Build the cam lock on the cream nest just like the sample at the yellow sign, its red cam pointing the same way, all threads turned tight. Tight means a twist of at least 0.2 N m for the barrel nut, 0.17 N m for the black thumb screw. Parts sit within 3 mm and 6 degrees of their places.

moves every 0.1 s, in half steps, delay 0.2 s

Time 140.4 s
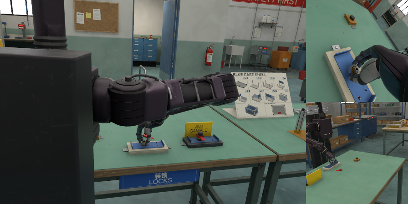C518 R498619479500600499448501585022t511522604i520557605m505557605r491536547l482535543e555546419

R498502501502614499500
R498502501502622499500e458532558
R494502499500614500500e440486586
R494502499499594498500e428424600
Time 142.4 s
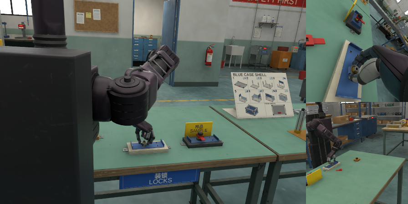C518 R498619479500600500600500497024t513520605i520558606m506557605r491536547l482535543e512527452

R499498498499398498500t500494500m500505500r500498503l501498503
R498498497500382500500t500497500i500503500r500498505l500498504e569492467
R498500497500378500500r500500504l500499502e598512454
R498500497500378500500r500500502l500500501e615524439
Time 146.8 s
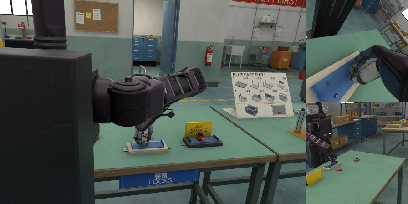C518 R498619479501600500405501470022t512523604i521557606m505557605r492534551l483533546e539543438

R498502501501620502500r500500498l500500498e559494431
R497500499501590502500
R497500499501558502500
R497502499500538500500r500501498l500501499
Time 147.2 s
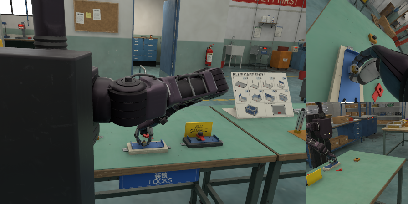C518 R498619479501600500406501534022t512522604i521557606m506557605r492534549l482533544e550540426

R497500499502534499500
R497500499502534499500e493466504
R498502501500534500500e487462510
R500502500500532500500
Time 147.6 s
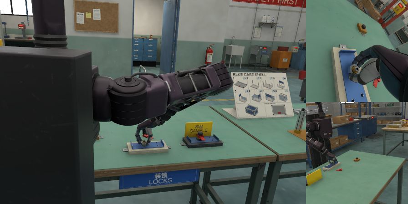C518 R498619479501600501417500556022t512522604i520557606m506557605r492535548l482534543e550534426

R499500498498534501500t503518494i498491497r500501499l500501500
R496502498498538501500
R497502499500544500500
R500500500502544499500
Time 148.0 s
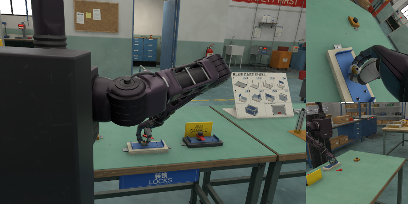C518 R498619479500600499432500573022t511522604i520556605m505557605r492535547l482535543e550533426

R500500500502544499500
R498500501500548500500
R497502499499572498500
R500500500500598500500
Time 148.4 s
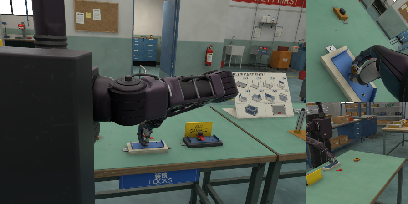C518 R498619479500600500460500592022t512522604i520557605m505557605r492536547l482535543e554543421

R498500501502618499500e467534546
R498500501502622499500e447516570
R494502499500616500500e428480589
R494502499500608500500
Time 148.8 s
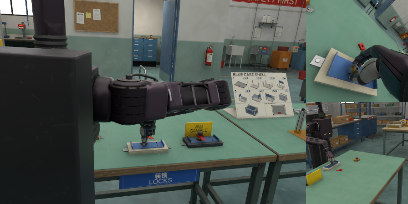C518 R498619479500600500535500594022t512522604i520557605m505557605r492536547l482535543e549549428

R499502498499608498500
R502500499498616497500t505517495r499501500e368404590
R502498499498622497500e376432569
R500498500498624497500e394460549
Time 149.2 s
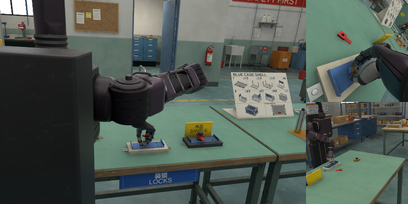C518 R498619479499600500589501546022t512523604i520557605m505557605r491536547l482535543e529535446

R500500500499600498500e429486529
R497500499500558500500
R497498499500520500500
hold
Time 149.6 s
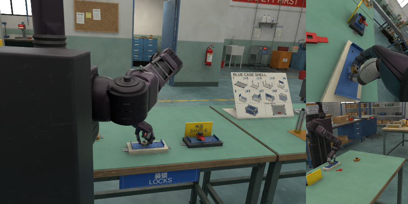C518 R498619479500600500600500494022t513522604i519557605m505557605r491536547l482535543e514530452

hold
hold
R499498498500496500500t502514496i499493498m500494498e494494501
R499496498500490500500t501505499i500498499m500498499e487480501
R499496498500476500500t500499500i500501500m500501500e484474500
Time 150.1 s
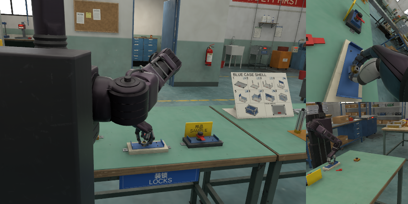C518 R498619479500600500600500493022t513522604i519557605m505557605r491536547l482535543e514530452

R497498499499460498500t500497500i500503500m500503500
R500498500500428500500t500495500i500505500m500505500e519480489
R499498498500398500500t500493500i500506500m500506500r500498502l500500501e541484479
R500498496500382500500t500495500i500503500m500504500r500499503l500498504e573494467
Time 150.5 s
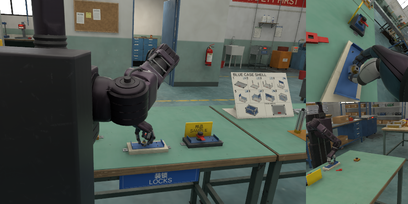C518 R498619480501600500599499512027t513520604i520560605m506559605r491536547l482535543e513525452

R498498497500378500500r500498506l500499503e594510454
R496498498500378500500e611520439
R496500498500378500500r500500503l501499503e612526427
R497498499500376500500r500500502
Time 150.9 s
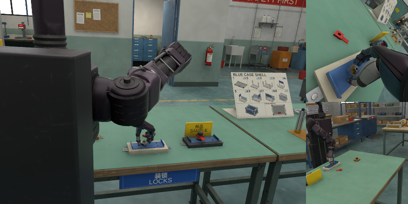C518 R498619480501600500562500578037t513514604i520564605m506564605r491534552l481534546e529526444

R499498498501380502500
R499498498501392502500r500500502l500500502
R501500497500408500500
R502500499498420501500
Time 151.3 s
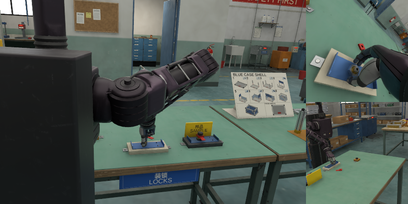C518 R498619479501600500486501599037t513514604i520564605m506564605r491534554l482532549e545529431

R501498502499436503500
R499498503501452502500
R498498501501462502500
R497500499500466500500
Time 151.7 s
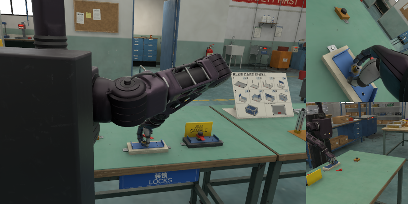C518 R498619479500600499438501579037t513514604i520564605m506564605r491534556l482533550e549530427

R498498501502466499500e507516496
R497500499502466499500
R496500498500464500500
R498500497499446498500e522576479
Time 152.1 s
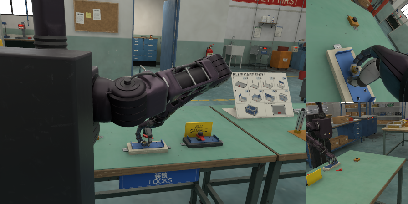C518 R498619480501600500424501565037t513514604i520564605m506564605r491534556l482533550e550533426

R499498498499424498500
R501498497500406500500
R497498499499392503500
R497500499499382503500
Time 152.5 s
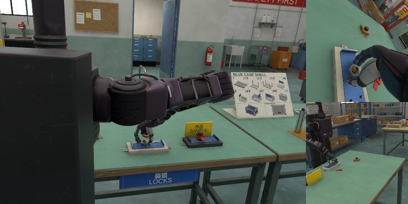C518 R499619479502600500403502522037t513514604i520564605m506564605r491534556l482533550e551546425

R497500499500378500500e433520574
R497500499500380500500e422494576
R494500499499390498500e413466577
R496500498499400498500e403436578
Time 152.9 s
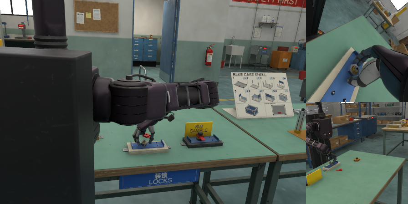C518 R498619479500600500410500455037t513514604i520564605m506564605r491534556l482533550e539550438

R500498500501426497500
R504494502502460496500
hold
R503498498501498497500
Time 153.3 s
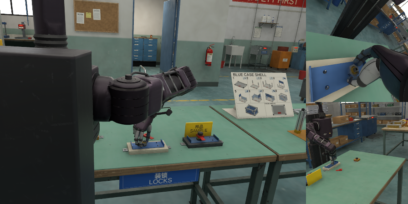C518 R498619479499600500451499413037t513514604i520564605m506564605r491534556l482533550e525542448

Re489486505
hold
hold
hold
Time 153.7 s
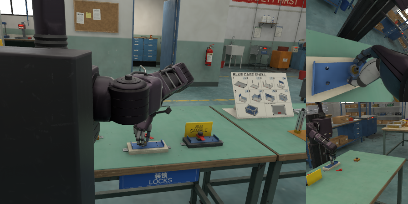C518 R498619479500600500453500412037t513514604i520564605m506564605r491534556l482533550e523540449

hold
hold
R497498499500502500500t500512500i500489500m500489500
R497498499500506500500
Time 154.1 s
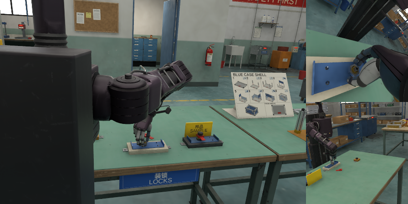C518 R498619479500600500452500412037t513514604i520564605m506564605r491534556l482533550e523540449

R499500498500508500500t500509500i500492500m500492500e514510492
R499500498500512500500t500502499i500500499m500501499r500500499l501500499e519512489
R499502498500522500500t501510497i499497498m499498498r500500497l501500498
R499502498500538500500t502516495i499494498m499495497e534510479
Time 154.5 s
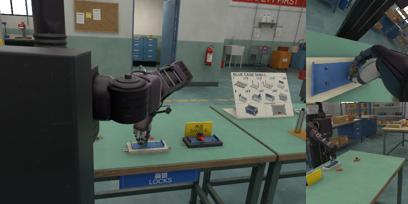C518 R498619479500600500448500414024t512520605i520557606m506557605r491534556l482533550e525541448

R498502497502570499500i499493498l501500498
R498502497502600499500t502516496i499490498m500491498r500500498l501500498
R499500498501618502500r500500498
R499502498501624502500r500500498l500500498
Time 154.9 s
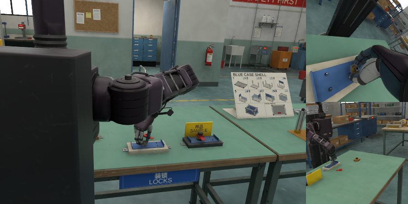C518 R498619479501600500418501443022t512523604i520557605m505557604r491534553l483533547e535542442

R499502498501624502500t503516495r500500498l500500498
R499502498500618500500
R497502499501590502500m499492497r500500498l500501498e544504445
R497500499501560502500e532516460
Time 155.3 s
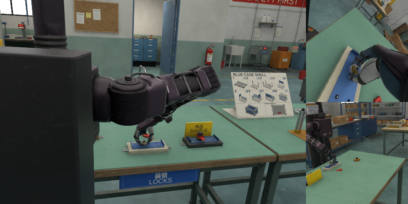C518 R498619479501600500401501510022t512522604i520557605m506557605r491534551l482533545e547538430

R500502500501540502500
R499502498500532500500t503517495i499492498r500501498l500501499
R497502499502532499500
R499502498501532497500
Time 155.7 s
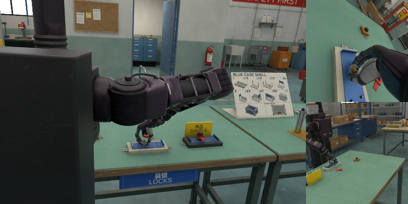C518 R498619479500600500413500549022t513522604i520557605m505557605r492534549l482534544e551538425

R499502498499532498500e483460515
R498502497497532499500e501490497
R496502498498536501500
R499502498500540500500
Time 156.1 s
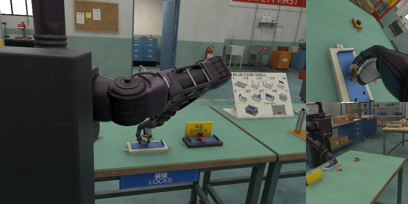C518 R498619479500600500426501568022t512522604i520557605m505557605r492535547l482534543e549532427

R499502498502544499500
R499500498502544499500
R499500498502544499500
R499502498499560498500
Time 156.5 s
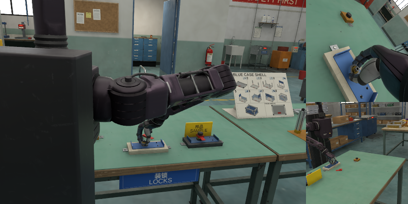C518 R498619479500600500445500583022t512522604i520557605m505557605r492535547l482534543e554541422

R499502498499590498500
R498502501500614500500e474538537
R498502501502624499500e453524564
R497502499502618499500e437498581
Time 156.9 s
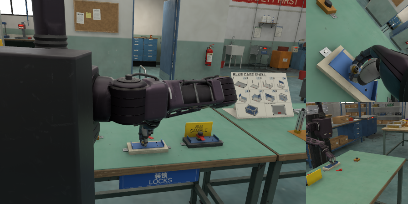C518 R498619479500600499488501599022t512522604i520557605m505557605r492535547l482534543e552548424

R494502499499610498500e413448600
R497502499499604498500
R500500500498610497500e371400595
R502500499498618497500e374424575
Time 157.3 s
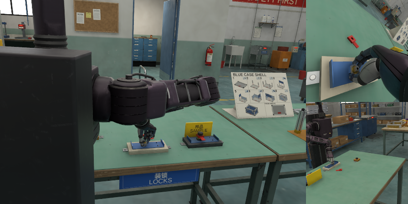C518 R498619479499600500560501580022t511523604i520557605m505557605r492535547l482534543e537541440

R502500499498624497500e386450556
R499500498499614498500e408472538
R499500498499574498500e438480521
R497500499499532498500
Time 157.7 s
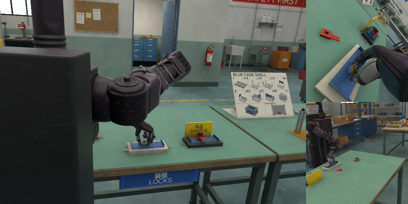C518 R498619479500600500600500507022t512522604i520557605m505557605r492535547l482534543e516530451

R499500498
hold
Rt504516496m500493498r500501500l500501500
R499498498500498500500t502508498i499496499m500497499
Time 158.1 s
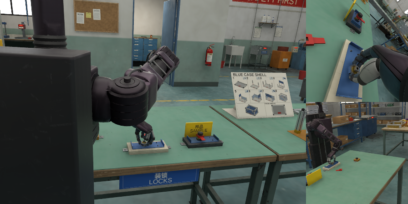C518 R498619479500600500600500493022t512522604i520557605m505557605r492535547l482534543e512529452

R499498498500494500500t499500500i500501500m500501500r500499500l500499500
R498496501500482500500t500498500i500503500m500502500r500499500l500499500
R497498499500468500500t500496500i500504500m500504500
R497498499500440500500t500494500i500506500m500506500r500500502l500500501
R499498498500410500500t500495500r500500503l501499502
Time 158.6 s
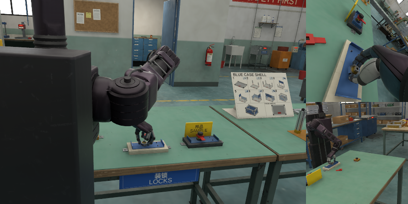C518 R498619480500600500600500504027t512519604i520560605m505559605r492534548l481534543e513528452

R499498498500386500500l501499505e550482474
R498498497500378500500r500499505e579498461
R498500497500378500500e603516446
R498500497500378500500r500500504l500499502e613526431
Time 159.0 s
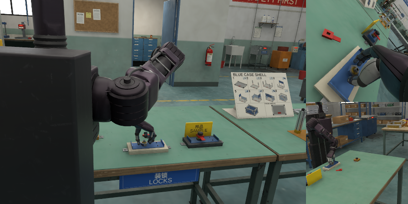C518 R498619480500600500582500558037t512515604i520564605m505564605r492534551l482533546e522525448

R498500497501378502500r500500502l500500501
R499498498501376502500l500500502
R499496498501388502500
R500498500500402500500
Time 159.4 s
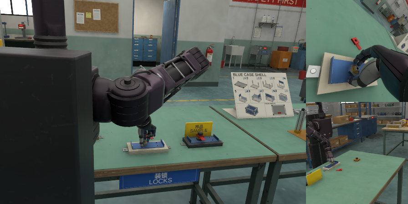C518 R498619479500600499503501600037t512515604i520564605m505564605r492533555l482533549e541529435

R500500500500414500500
R500500500501430502500
R500498500501448502500
R498498501501460502500
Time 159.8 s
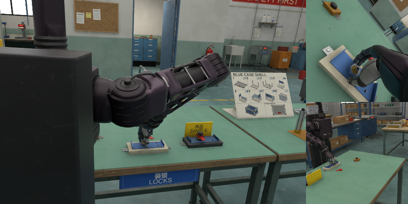C518 R498619479501600499446501584037t512515604i520564605m505564605r492533555l482533550e548531427

R498498501500466500500
R498500501502466499500
R498500501502466499500
R497500499500464500500
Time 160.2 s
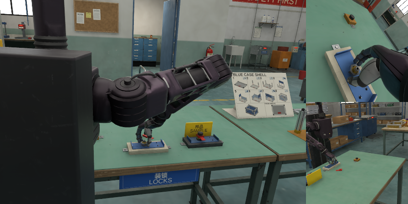C518 R498619479500600500429500571037t512515604i520564605m505564605r492533555l482533550e549531427

R498500497497458499500
R500498496499438498500
R498498497500420500500
R497498499501402502500
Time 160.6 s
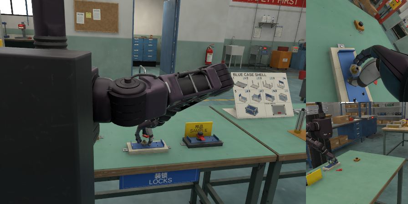C518 R498619479501600499414501550037t512515604i520564605m505564605r492533555l482533550e552541425

R496500500501388502500e457530552
R497500499500380500500
R497500499500378500500e429512572
R499500498499382498500e419496575
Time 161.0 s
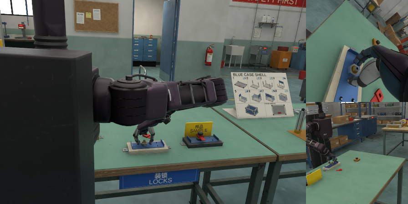C518 R498619479500600500401500486037t512515604i520564605m505564605r492533555l482533550e545548433

R496500498499392498500e409464577
R497498499501406497500
R500496500501440497500
R503496501501474497500
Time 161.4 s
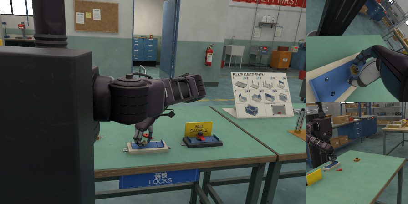C518 R498619479499600500437499422037t512515604i520564605m505564605r492533555l482533550e529544446

R504498500501494497500
hold
Re492490502
hold
